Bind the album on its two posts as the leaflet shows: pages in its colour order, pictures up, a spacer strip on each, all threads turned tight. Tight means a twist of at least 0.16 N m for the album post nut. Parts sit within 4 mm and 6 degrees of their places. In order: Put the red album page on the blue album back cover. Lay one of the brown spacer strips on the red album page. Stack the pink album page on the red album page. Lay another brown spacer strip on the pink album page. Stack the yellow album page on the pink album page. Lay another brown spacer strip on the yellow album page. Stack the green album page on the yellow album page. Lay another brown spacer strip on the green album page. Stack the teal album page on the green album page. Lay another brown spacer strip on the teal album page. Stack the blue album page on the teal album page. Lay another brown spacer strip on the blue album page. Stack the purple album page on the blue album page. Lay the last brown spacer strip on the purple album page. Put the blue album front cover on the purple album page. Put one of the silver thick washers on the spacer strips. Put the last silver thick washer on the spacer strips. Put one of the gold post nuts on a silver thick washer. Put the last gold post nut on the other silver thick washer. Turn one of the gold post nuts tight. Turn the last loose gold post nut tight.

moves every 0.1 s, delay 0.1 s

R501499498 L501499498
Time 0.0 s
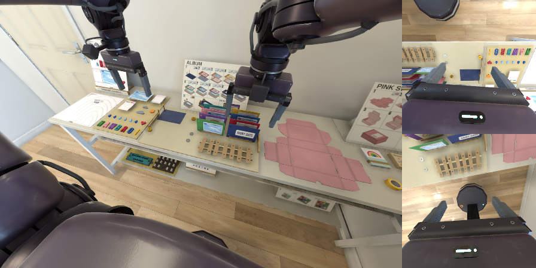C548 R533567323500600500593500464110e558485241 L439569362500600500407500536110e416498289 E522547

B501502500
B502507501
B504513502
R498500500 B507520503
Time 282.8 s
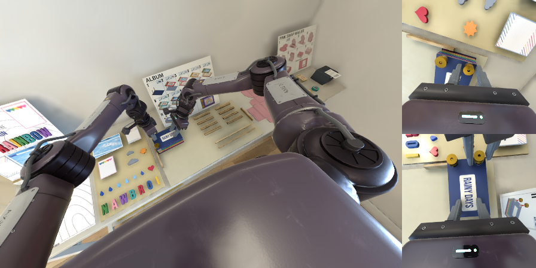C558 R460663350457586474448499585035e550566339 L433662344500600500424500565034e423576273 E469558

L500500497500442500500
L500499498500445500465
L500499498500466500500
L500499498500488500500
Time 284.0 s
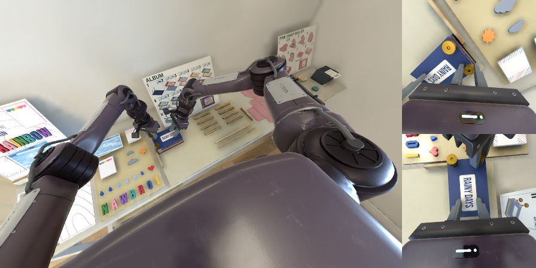C558 R460663351457586474448499585035e550566339 L434663344500600500410500543024e424578273 E469558

L499499498500559500500e503489505
L499499498500559500500
L499499498500559500500
L499499498500559500500
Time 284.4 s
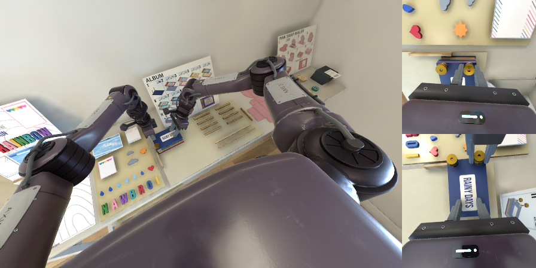C558 R460664351457586474448499585035e550566339 L434663344500600500477500597024e423574274 E469558

L499499498500559500500
L499499498500559500500
L499499498500559500500
L499499498500559500500
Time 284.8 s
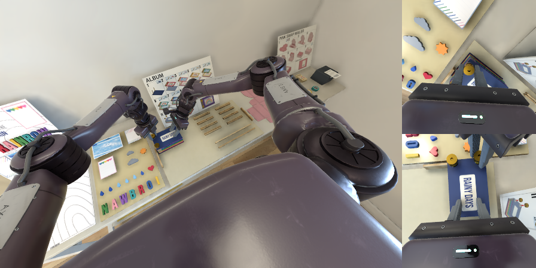C558 R460664351457586474448499585035e550566339 L434663344500600500562500578024e423571275 E469558

L499499498500558500500
L499499499500558500500
L500499499500559500500
L500499499501559500500
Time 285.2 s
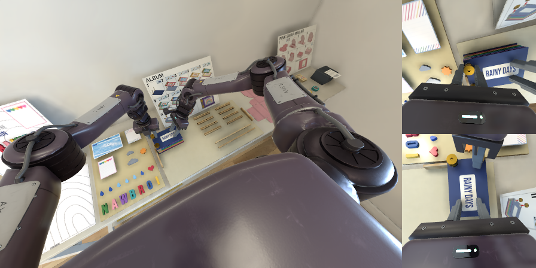C558 R460664351457586474448499586035e550566339 L434663344500600500600500500024e423567276 E469558

L500499499501559500500
L500499499500559500500
L500499499500559500500
L500499499501559500500
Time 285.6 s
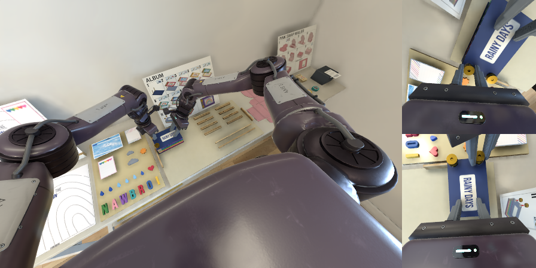C558 R460664351457586474448499586035e550566339 L434663344500600500571500429024e423563276 E469558

L500499498500559500500
L500499498500555500510
L500499498500534500500
hold
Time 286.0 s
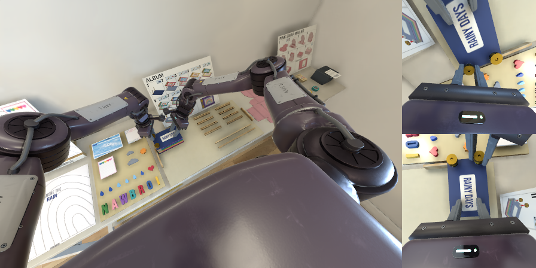C558 R460664350457586474448500585035e550566339 L433663344500600500493500400024e424557277 E469558

hold
hold
hold
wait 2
L500500498500475500500
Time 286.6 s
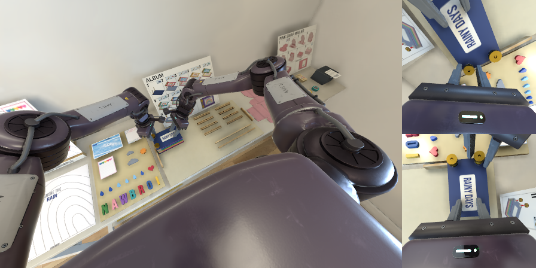C558 R460664350457586474448499585035e550566339 L434663344500600500492500400034e425557277 E469558

L500500498500450500500
L499500498500442500500
L499499498501442500500
L500499498501442500500
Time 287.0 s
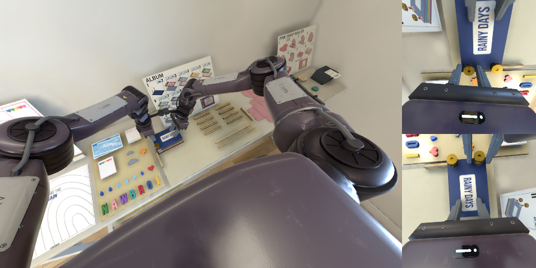C558 R460664350457586474448500585035e550566339 L434663344500600500559500419034e423562276 E469558

L499500498500441500500
L499500498500441500500
L500499498500441500500
L500499497500441500500
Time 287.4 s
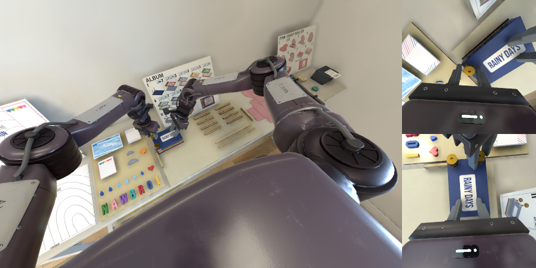C558 R460664350457586474448500585035e550566339 L434663344500600500600500496034e423567275 E469558

L500499497500441500500
L500499498500442500500
L500500498500442500500
L500500498500441500500
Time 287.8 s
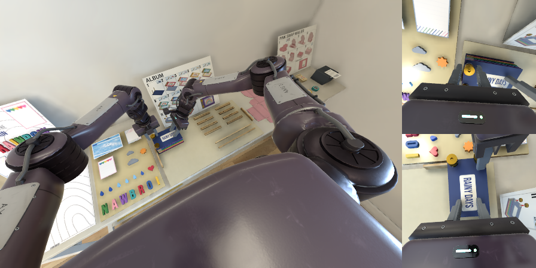C558 R460664350457586474448499585035e550566339 L434663344500600500566500576034e423572275 E469558

L500499497500441500500
L500499498500442500500
L500499497500441500500
L500499497500441500500
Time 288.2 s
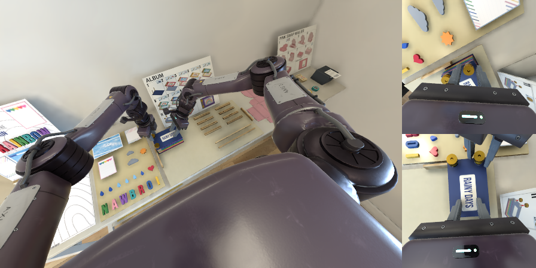C558 R460664350457586474448499585035e550566339 L433663344500600500493500600034e424574274 E469558

L500500498500442500500
L500499498500442500500
L500499497500441500500
L499499497500441500500
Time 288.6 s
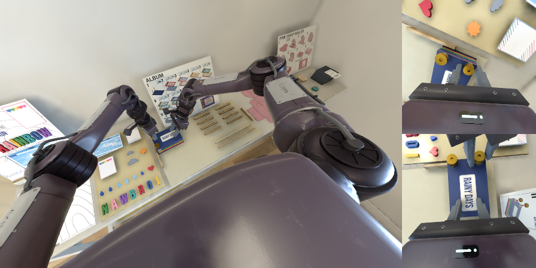C558 R460664350457586474448499585035e550566339 L434663344500600500412500547034e424578273 E469558

L500500498500445500466
L501499498500466500500
L500499498500488500500
hold
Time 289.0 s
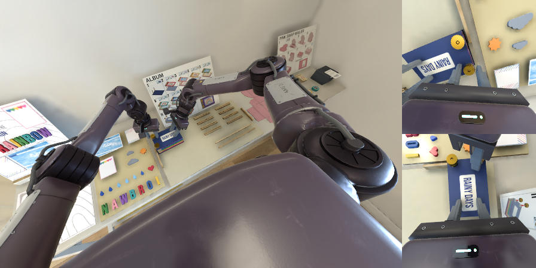C558 R460664350457586474448499585035e550566339 L434663344500600500401500485031e425579272 E469558

L500499498
hold
L500499498500505500500
L500499498500525500500
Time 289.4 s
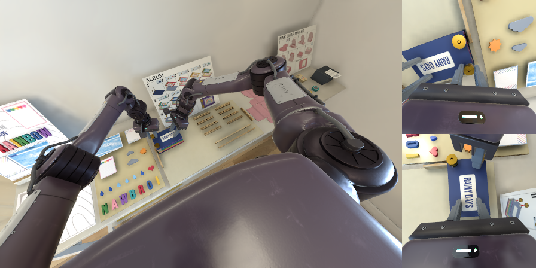C558 R460664350457586474448499585035e550566339 L434663344500600499401500485025e425579273 E469558

L500499498501547499500
L500499498500557499500
L500499498500559500500
L500499498500559500500e503490504
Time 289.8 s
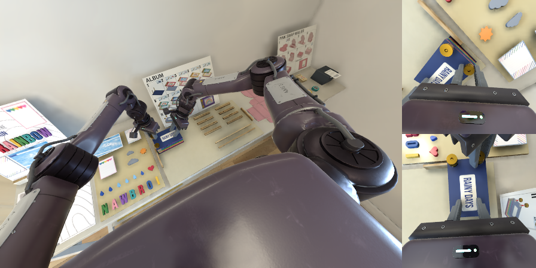C558 R460664351457586474448499585035e550566339 L434663344500600499415500553025e425577273 E469558

L500499498500559500500
L499499498500559500500
L499499498500559500500
L499499498500558500500
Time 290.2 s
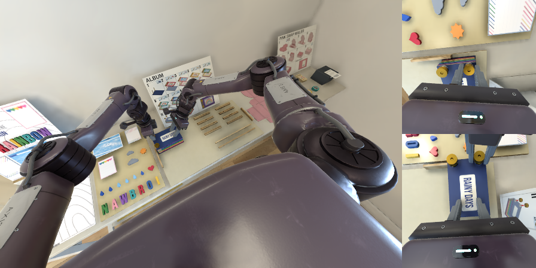C558 R460664351457586474448499585035e550566339 L434663344500600500489500599025e424574274 E469558

L499499498500559500500
L499499498500559500500
L500499498500559500500
L500499498500559500500
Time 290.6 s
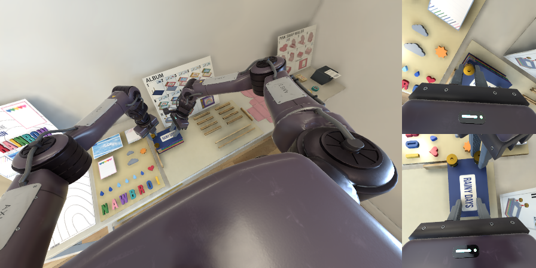C558 R460664351457586474448499585035e550566339 L434663344500600500571500571025e423571275 E469558

L500499498500559500500
L500499498500558500500
L500499498500558500500
L500499498500559500500e505487505
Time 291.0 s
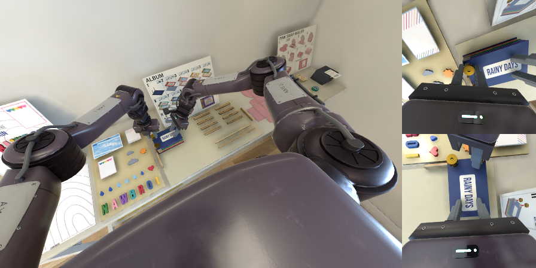C558 R460664351457586474448499585035e550566339 L434663344500600500600500500025e423568275 E469558

L500499498500559500500
L500499498500559500500
L500499498500559500500
L500499498500559500500
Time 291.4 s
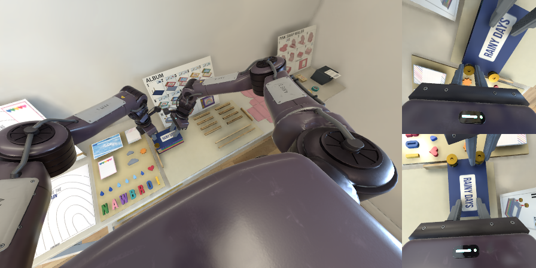C558 R460664350457586474448500585035e550566339 L434663344500600500553500415025e423560277 E469558

L500499498500555500510
L500499498500534500509
hold
L499499498500501500500
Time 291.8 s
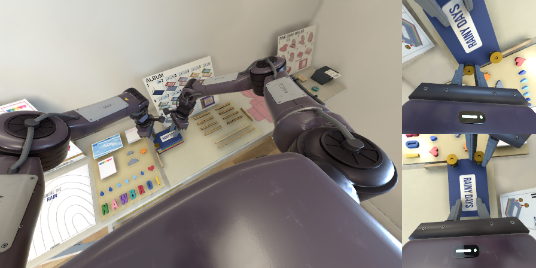C558 R460664350457586474448500585035e550566339 L434663344500600500493500400029e424557277 E469558

hold
hold
L500500498
hold
hold
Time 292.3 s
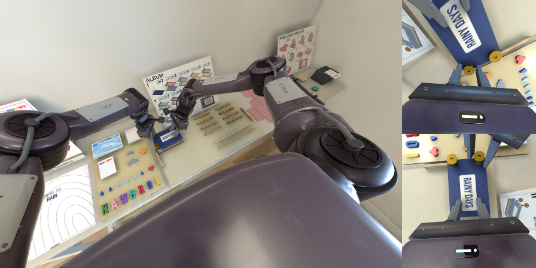C558 R460664350457586474448499585035e550566339 L434663344500600500492500400034e424557277 E469558

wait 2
L499499498500475500500
L500499498500450500500
L499500498500442500500
L499499498500441500500
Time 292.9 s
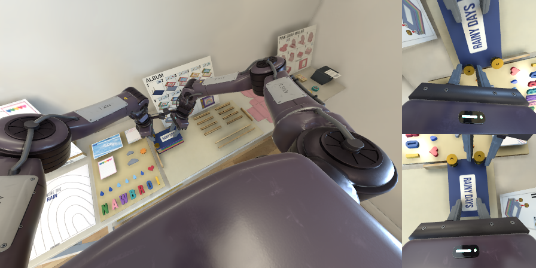C558 R460664350457586474448499585035e550566339 L434663344500600500529500404034e424559277 E469558

L500499498500441500500
L500500498500441500500
L499500498500442500500
L499499498500442500500
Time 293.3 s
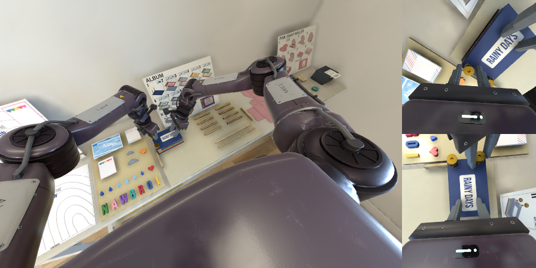C558 R460664350457586474448499585035e550566339 L434663344500600500597500474034e423566276 E469558

L500499497500441500500
L500499497500441500500
L500499498500441500500
L500499498500442500500
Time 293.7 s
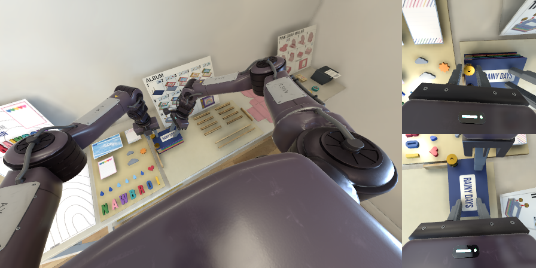C558 R460664350457586474448499585035e550566339 L433663344500600500580500559034e423571275 E469558

L500499498500442500500
L500500497500441500500
L500499497500441500500
L500499497500441500500
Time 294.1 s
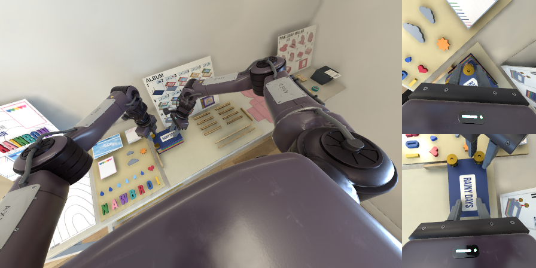C558 R460664350457586474448499585035e550566339 L433663344500600500504500600034e423574274 E469558

L500499498500442500500
L500500498500442500500
L500499498500441500500
L500499497500441500500
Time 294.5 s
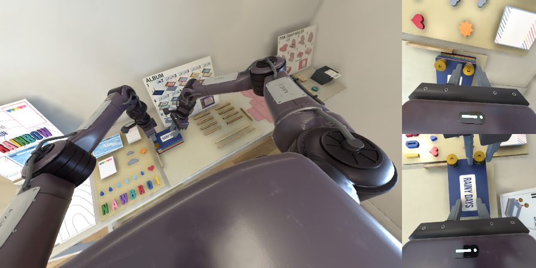C558 R460664350457586474448499585035e550566339 L433663344500600500424500566034e424577273 E469558

L500499497500441500500
L500499497500445500466
L500499498500466500500
hold
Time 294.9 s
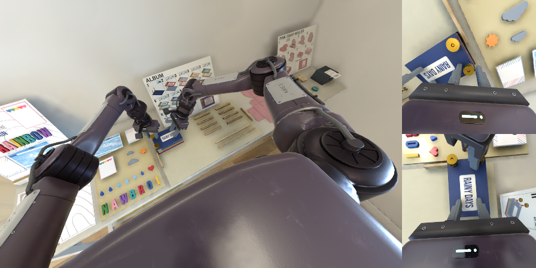C558 R460664350457586474448499585035e550566339 L434663344500600500401500489034e425579272 E469558

hold
hold
hold
L500499498500503500500
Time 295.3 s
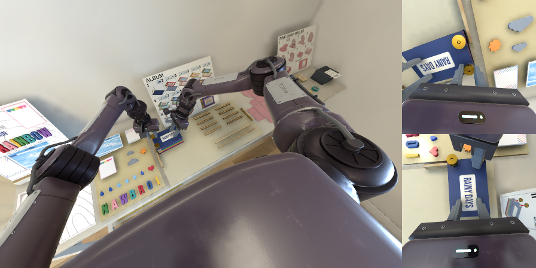C558 R460664350457586474448499585035e550566339 L434663344500600500401500485024e425579272 E469558

L500499498500522500500
L500499498500543499500
L500499498500552499500
L500499498500554500500
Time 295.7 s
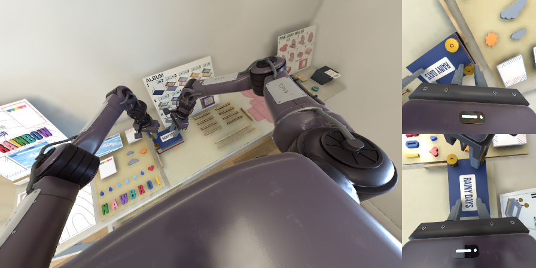C558 R460664351457586474448499585035e550566339 L434663344500600499404500528024e425578273 E469558

L500499498500554500500
L500499498500554499500
L500499498500554500500
L500499498500554500500
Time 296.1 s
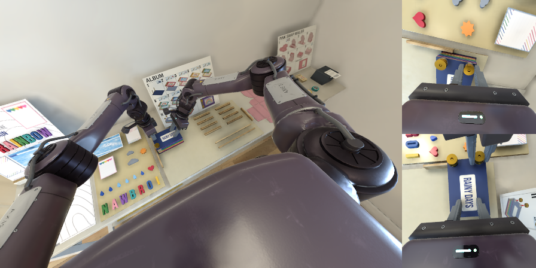C558 R460664351457586474448499585035e550566339 L434663344500600500456500590024e424576274 E469558

L500499498500554500500e502490504
L500499498500554500500
L500499498500554500500
L500499498500554500500
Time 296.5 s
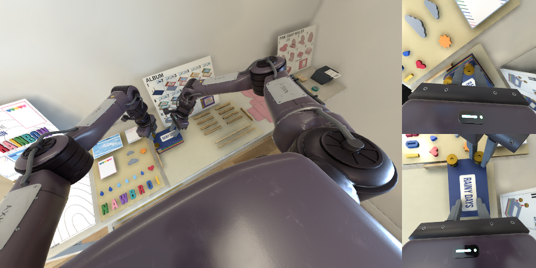C558 R460663351457586474448499585035e550566339 L434663344500600500536500593024e424572275 E469558

L500499498500554500500
L500499498500554500500
L500499498500554500500
L500499498500554500500
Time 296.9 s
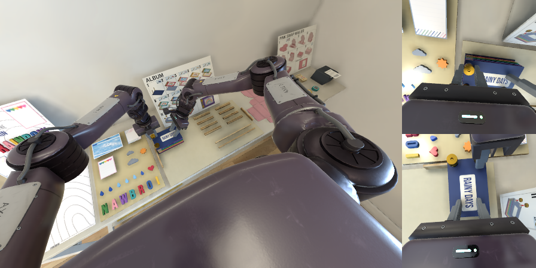C558 R460663351457586474448500585035e550566339 L434663344500600500593500537024e423568275 E469558

L500499498500554500500
L500499498500554500500
L500499498500554500500
L500499498500554500500
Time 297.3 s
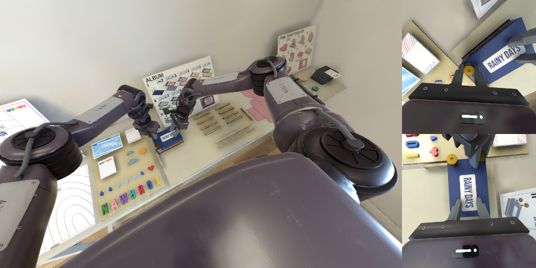C558 R460663350457586474448500585035e550566339 L434663344500600500590500456024e423564276 E469558

L500499498500554500500
L500499498500554500500
L500499498500554500500
L500499498500551500500
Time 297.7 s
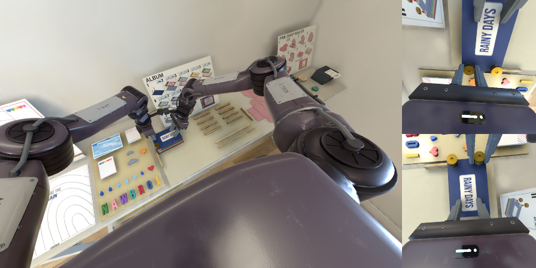C558 R460663350457586474448500585035e550566339 L434663344500600500530500405025e424559277 E469558

L499499498500532500500
L499499498500511500500
L499499498
L499499498500501500500
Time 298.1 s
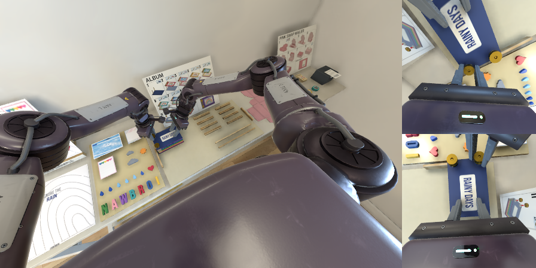C558 R460663350457586474448500585035e550566339 L434663344500600500492500400024e424557277 E469558

hold
L499499498500501500510
hold
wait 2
R501501498 L500499498500500500500
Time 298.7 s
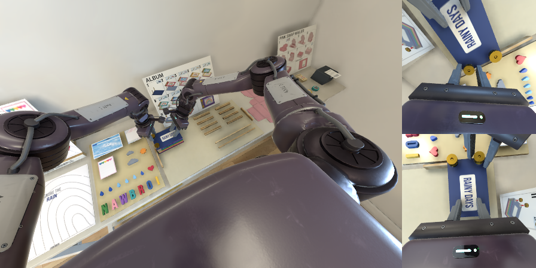C558 R460663350457586474448500585035e550566339 L433663344500600500492500400034e424557277 E469558

R501493498 L500495498500496500500
R503481499 L500490498500491500500
R511462505 L500481497500484500500
R521450511 L499473496500478500500
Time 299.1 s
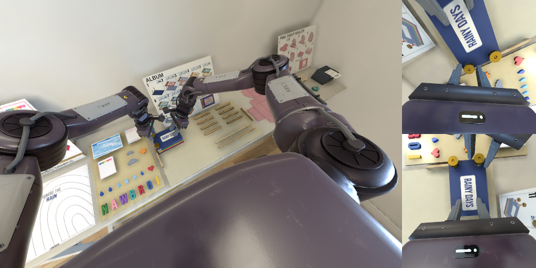C559 R461658350457587474448500585035e555562339 L434660344500600500501500400034e423554276 E469558

R527446514 L494468493500475500500
R529450515e522474498 L487467490500474500500
R523462512 L480466487500475500500
R514476507 L476467485500476500500
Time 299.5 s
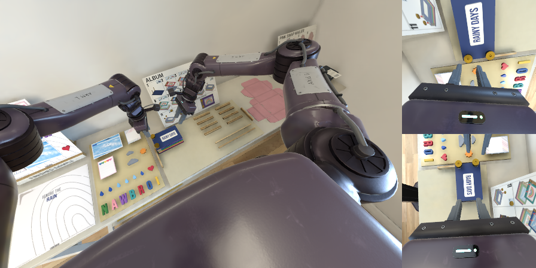C558 R472636358457587475448499586035e565551338 L430646341500600500538500408034e413547272 E469558

R506488502 L476468485500477500500
L479471486500479499500
L485478489500485499500
L491486493499491500500e498492497
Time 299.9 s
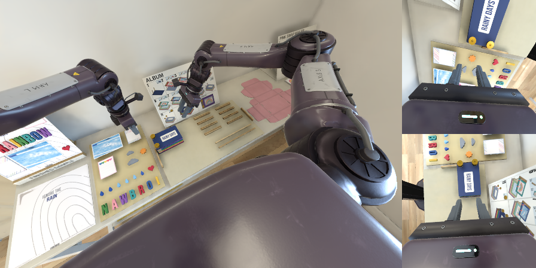C558 R475632359457587474448500585035e567550337 L420633336500600501567500425034e404541265 E469558

L496493496499496500500e503494501
L499498498500499500500
L500500498
hold
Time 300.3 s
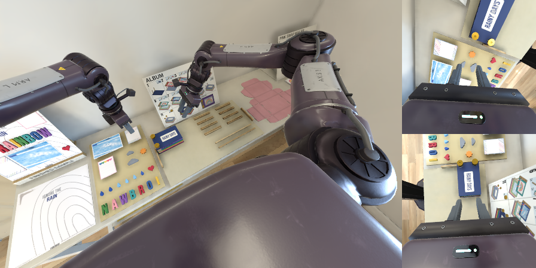C559 R475632359457587474448500585035e567550337 L419631335500600500571500429034e404539264 E469558

R500499498
hold
hold
hold
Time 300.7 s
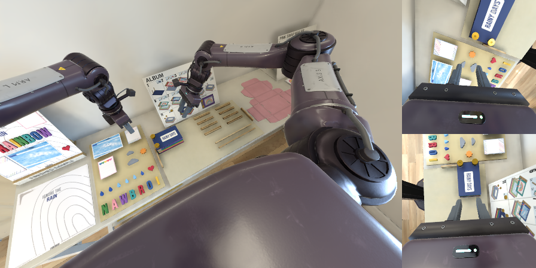C558 R475632359457587474448500585035e567550337 L419631335500600500571500429034e404539265 E469558

hold
hold
hold
hold
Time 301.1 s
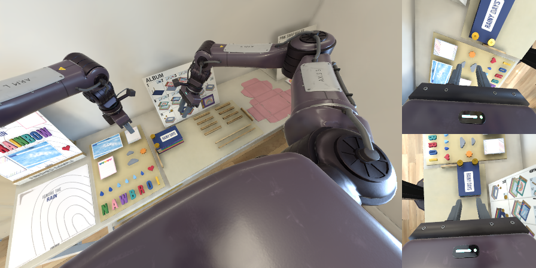C558 R475632359457587474448500585035e567550337 L419631335500600500571500429034e404539264 E469558

hold
hold
hold
hold
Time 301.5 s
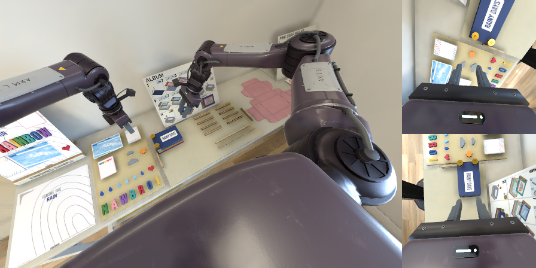C558 R475632359457587474448500585035e567550337 L419631335500600500571500429034e404539264 E469558

done
